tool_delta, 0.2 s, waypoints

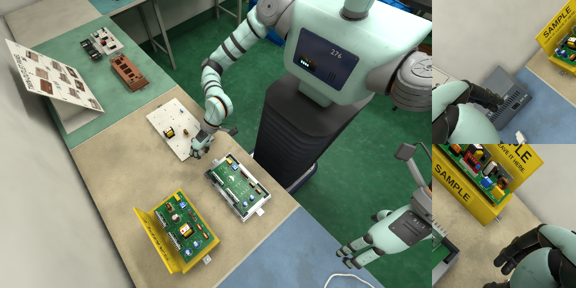R -97 679 338, -2 100 -4, -79 -4 -61, 21, tips 13 23 105, 18 57 106, 4 57 106. L 235 421 32, 0 100 0, 78 0 63, 81, tips 13 10 103, 18 -89 104, 3 -90 105. Base. Camera 767, -6 87 48, 100 7 0

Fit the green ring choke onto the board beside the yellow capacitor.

R448495500500499499501t500500500i500500500m500500500 L500500500 B500500500
